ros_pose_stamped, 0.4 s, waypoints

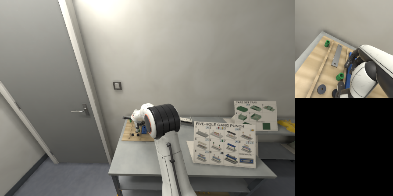R 742 20 50, 4 8 -100, 89 -45 0, 32, tips 22 30 159, 22 104 161, 9 61 105, -14 57 94, -30 56 84. Base. Camera 30 132 756, 85 -24 -46, -27 -96 0
pose: {position: {x: 0.7425, y: 0.0199, z: 0.0497}, orientation: {x: -0.850, y: -0.525, z: -0.035, w: 0.024}}
gripper: {position: 0.0319}
thumb: {thumb_x: 0.0223, thumb_y: 0.0297, thumb_z: 0.1592}
index: {index_x: 0.0223, index_y: 0.1042, index_z: 0.1607}
middle: {middle_x: 0.0089, middle_y: 0.0615, middle_z: 0.1051}
ring: {ring_x: -0.0139, ring_y: 0.0571, ring_z: 0.0937}
little: {little_x: -0.0301, little_y: 0.0559, little_z: 0.0843}
base: {forward: 0.0000, left: 0.0000, turn_left: 0.000}

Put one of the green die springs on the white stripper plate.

pose: {position: {x: 0.7428, y: 0.0182, z: 0.0500}, orientation: {x: -0.850, y: -0.525, z: -0.036, w: 0.024}}
gripper: {position: 0.0318}
thumb: {thumb_x: 0.0224, thumb_y: 0.0297, thumb_z: 0.1592}
index: {index_x: 0.0220, index_y: 0.1046, index_z: 0.1611}
middle: {middle_x: 0.0089, middle_y: 0.0614, middle_z: 0.1050}
ring: {ring_x: -0.0140, ring_y: 0.0579, ring_z: 0.0931}
little: {little_x: -0.0306, little_y: 0.0560, little_z: 0.0840}
base: {forward: 0.0001, left: -0.0001, turn_left: 0.000}
